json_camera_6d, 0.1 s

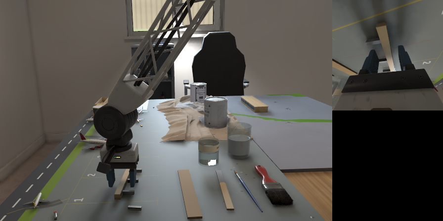R -124 197 856, 4 95 32, -100 1 8, 50. Camera 414, -3 -97 -23
{"arm": {"position": [-0.124, 0.197, 0.856], "rotation": [-0.068, 0.320, -0.945, -0.997, 0.015, 0.076], "gripper": 0.050}}

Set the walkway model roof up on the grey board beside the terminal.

{"arm": {"position": [-0.124, 0.206, 0.858], "rotation": [-0.067, 0.322, -0.944, -0.997, 0.014, 0.076], "gripper": 0.050}}
